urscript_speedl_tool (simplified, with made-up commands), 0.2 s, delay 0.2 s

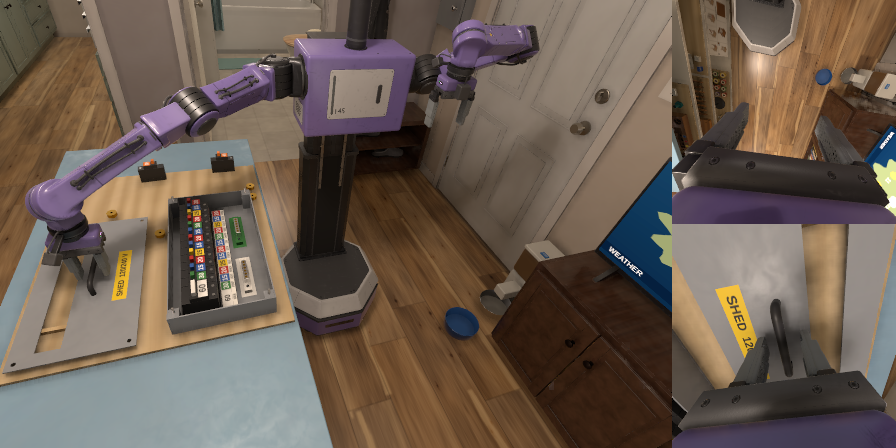R -513 693 566, 0 100 0, -95 0 -31, 45. L 350 427 966, 0 100 0, 95 0 31, 94. Base. Camera 1562, 6 66 75, 100 -9 0

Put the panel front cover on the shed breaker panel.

right: speedl(in_tool([0.000, 0.000, 0.000, 0.00, 0.00, 0.00]), a=5)
right: rq_move(246)
left: speedl(in_tool([0.000, 0.000, 0.000, 0.00, 0.00, 0.00]), a=5)
left: rq_move(0)
set_base([0.000, 0.000, 0.00])
